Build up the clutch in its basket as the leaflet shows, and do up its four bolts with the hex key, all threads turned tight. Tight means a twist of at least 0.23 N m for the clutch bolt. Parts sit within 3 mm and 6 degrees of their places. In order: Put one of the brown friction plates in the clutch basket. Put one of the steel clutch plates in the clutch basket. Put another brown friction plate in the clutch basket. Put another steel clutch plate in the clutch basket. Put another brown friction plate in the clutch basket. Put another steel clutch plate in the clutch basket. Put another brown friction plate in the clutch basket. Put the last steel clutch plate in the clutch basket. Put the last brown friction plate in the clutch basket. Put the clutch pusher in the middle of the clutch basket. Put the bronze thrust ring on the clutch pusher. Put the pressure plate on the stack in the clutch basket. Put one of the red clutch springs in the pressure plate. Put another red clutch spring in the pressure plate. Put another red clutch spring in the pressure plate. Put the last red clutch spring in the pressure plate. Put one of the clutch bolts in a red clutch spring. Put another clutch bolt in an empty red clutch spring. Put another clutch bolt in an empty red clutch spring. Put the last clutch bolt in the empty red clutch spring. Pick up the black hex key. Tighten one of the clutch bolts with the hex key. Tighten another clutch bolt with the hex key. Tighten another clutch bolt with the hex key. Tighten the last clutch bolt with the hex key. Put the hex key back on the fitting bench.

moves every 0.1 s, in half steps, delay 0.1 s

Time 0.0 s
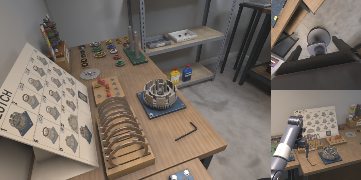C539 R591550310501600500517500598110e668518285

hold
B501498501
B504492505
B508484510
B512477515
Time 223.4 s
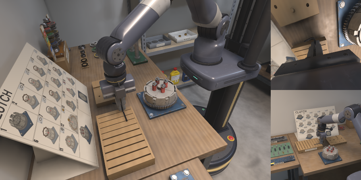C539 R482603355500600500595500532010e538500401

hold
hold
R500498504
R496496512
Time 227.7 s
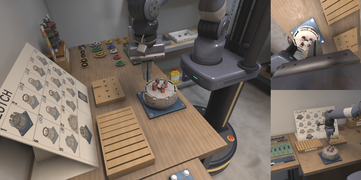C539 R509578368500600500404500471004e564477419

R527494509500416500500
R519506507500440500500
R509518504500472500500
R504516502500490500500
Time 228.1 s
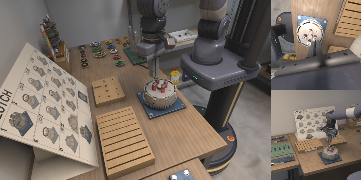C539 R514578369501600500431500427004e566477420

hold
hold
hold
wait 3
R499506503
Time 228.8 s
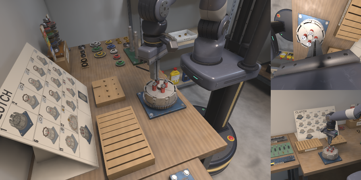C539 R514580369501600500433500426004e566477419

R500512504500498500500
R500514504
R501510502
R501506502
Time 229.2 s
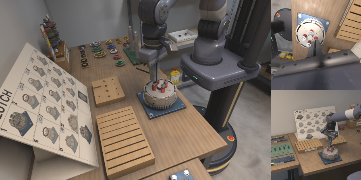C539 R514582369501600500433500425004e565477419

hold
hold
R501502502
R501498502
hold
hold
R501502502
R501506502
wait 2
R498502501500530500500
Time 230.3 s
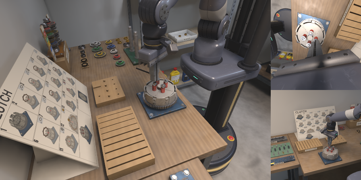C539 R514582369500600500434500425004e565477419

R498500501500560500500
R500500500500570500500
R500500500500570500500
R501500502500572500500
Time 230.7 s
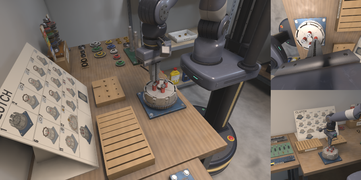C539 R514582369500600500409500458004e565477419

R501500502500572500500
R501500502500570500500
R501500502500570500500
R501500502498572501500
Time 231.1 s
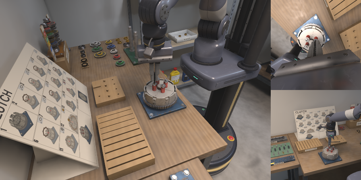C539 R514582369500600500401500510004e566477419

R500500504498572501500
R498500504499570498500
R497500502499570498500
R498502501500570500500
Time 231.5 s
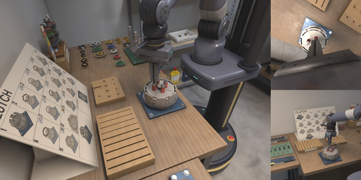C539 R514582369500600500420500560004e565477419

R500502500500570500500
R501502502500570500500
R501502502500572500500
R501502502500572500500
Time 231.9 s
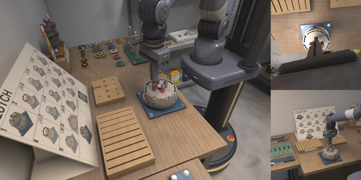C539 R514582369500600500461500592004e566477419

R501502502499566498500
R502504503499540498500
R500506504500514500500
hold
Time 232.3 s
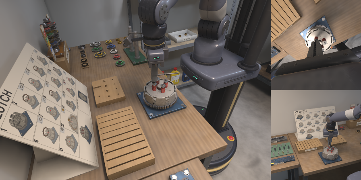C539 R514582369500600499499501600004e566477419

hold
R500504504502530499500
R499500506502558499500
R500500504499568498500
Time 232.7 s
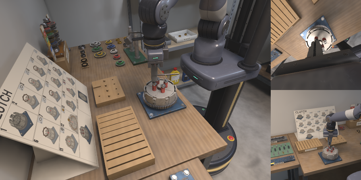C539 R514582369500600500514500599004e565477419

R501500502499572498500
R502500503500572500500
R504500502500572500500
R504500502500570500500
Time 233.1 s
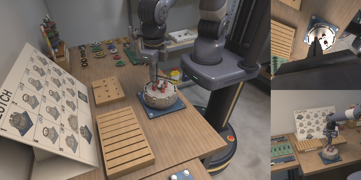C539 R514582369500600500563500578004e566477419

R502500503500570500500
R500502504500572500500
R500502504499572498500
R500502504499570498500
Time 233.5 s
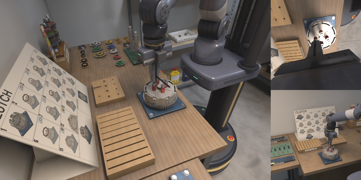C539 R514582370500600500594500535004e566477419

R499502503500570500500
R498502501500570500500
R498502501500572500500
R500502500500572500500
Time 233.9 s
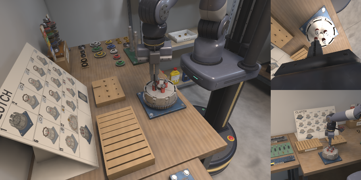C539 R514582370500600500599500483004e566477419

R502504499500568500500
R503504501500542500500
R501506502
hold
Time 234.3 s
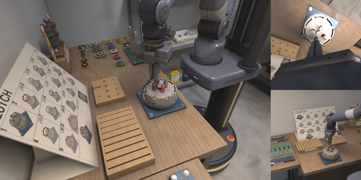C539 R514582370500600500585500447004e566477419

hold
R501488502500468500500
R500472500500432500500
R500474500498404501500
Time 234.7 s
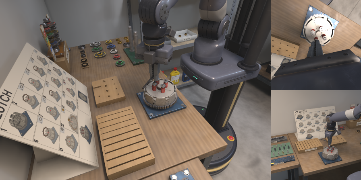C539 R514581369500600500592500461004e567476420

R501492502500388500500
R501500502500382500500
R501500502500380500500
R501500502500380500500
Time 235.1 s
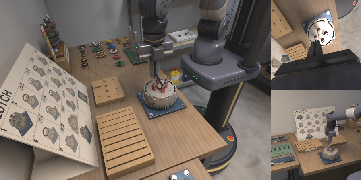C539 R514579369500600500591500541004e567476420

R501502502500380500500
R501502502500380500500
R499502503500380500500
R499500503501380502500
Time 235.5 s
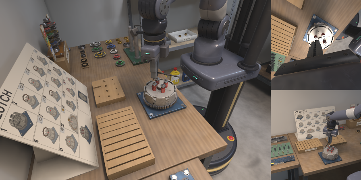C539 R515579369500600500525500597004e567476420

R501500502501378502500
R501502502500380500500
R501502502500380500500
R499500503500382500500
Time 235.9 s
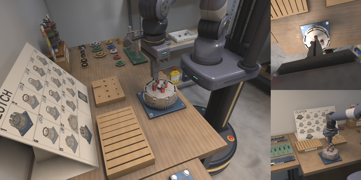C539 R514580369500600500439500579004e567476420

R501500502500380500500
R501502502500380500500
R501502502498380501500
R499500503499380503500
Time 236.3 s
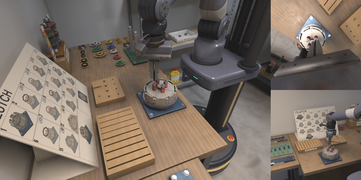C539 R514580369501600500400501502004e566477420

R499500503501380502500
R501502502501380502500
R501502502500380500500
R501502502500380500500
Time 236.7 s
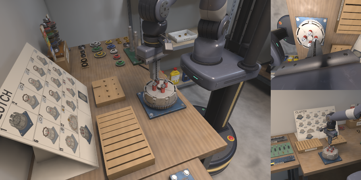C539 R514581369500600500436500423004e566477419

R501506502500388500500
R501506502500430500500
R501506502500474500500
hold
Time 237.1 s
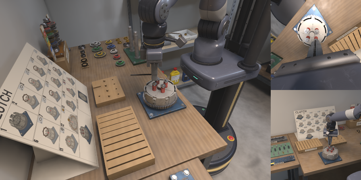C539 R514582369501600500495500400004e566477419

hold
R499500503498500501500
hold
hold
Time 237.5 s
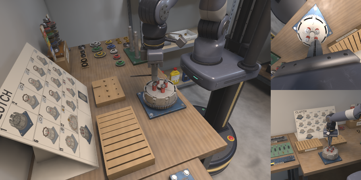C539 R514582369500600499496499400004e566477419

R498500501500530500500
R498500501500558500500
R500500500500570500500
R502500499500572500500
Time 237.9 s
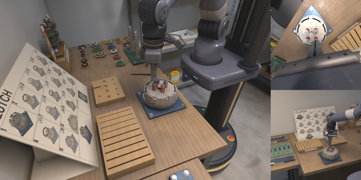C539 R514582369500600500469500405004e566477419

R503500498500572500500
R504500500500570500500
R504500502499570498500
R503500505499570498500
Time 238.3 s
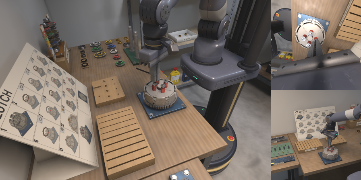C539 R515582369500600500425500434004e566477419

R500500504500572500500
R498498504500570500500
R496500505500570500500
R493500504500572500500
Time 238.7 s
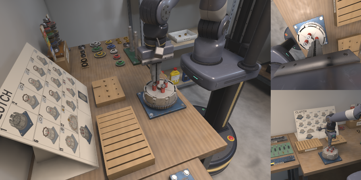C539 R515582369501600499402501481004e566477419

R492500503501572502500
R492500503501572502500
R498500504502570499500
R502498503502570499500
